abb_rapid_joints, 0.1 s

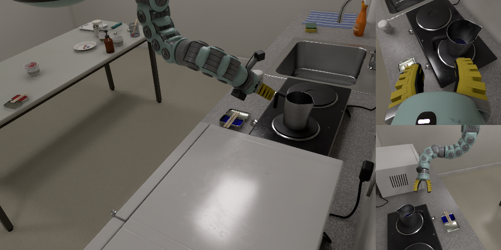R joints 63 0 1 24 -129 30 -86, 528 -162 234, 69 29 -67, 41 -91 4, 54. Torso joints 1001. Camera 124 -983 762, 16 80 -58, 97 -24 -8
MoveAbsJ [62.9,0.2,1.3,23.5,-129.4,29.9,-86.2], vmax, fine, tool0;
g_MoveTo 54.3;
Set_torso [1001.4];

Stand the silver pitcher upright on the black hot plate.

MoveAbsJ [63.3,0.2,1.5,23.7,-129.1,30.2,-85.9], vmax, fine, tool0;
g_MoveTo 87.2;
